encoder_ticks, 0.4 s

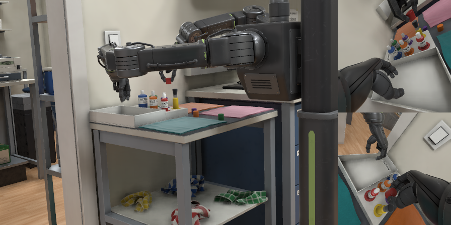R joints 114 22 -108 100 -102 59 -115, 543 11 957, -1 0 -100, 94 34 -1, 14, tips 13 27 104, 21 54 105, 5 52 105, -8 35 47, -18 36 43. L joints 85 44 -81 76 103 -62 -30, 618 187 898, 0 0 -100, -53 85 0, 35, tips 13 -15 104, 20 -63 105, 5 -63 105, -8 -34 55, -18 -33 50. Torso joints 609. Base. Camera -671 1260 1095, 69 -71 -15, -72 -69 -5
3349,2301,823,3191,883,2721,738,14,13,27,104,21,54,105,5,52,105,-8,35,47,-18,36,43,3020,2547,1127,2914,3214,1344,1710,35,13,-15,104,20,-63,105,5,-63,105,-8,-34,55,-18,-33,50,609,0,0,2048

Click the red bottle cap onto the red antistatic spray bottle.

3318,2247,816,3162,844,2710,781,0,14,38,101,20,48,103,5,47,103,-8,34,48,-18,35,43,3020,2547,1127,2914,3215,1344,1710,35,13,-15,104,20,-63,105,5,-64,105,-9,-34,56,-17,-33,49,609,0,0,2048
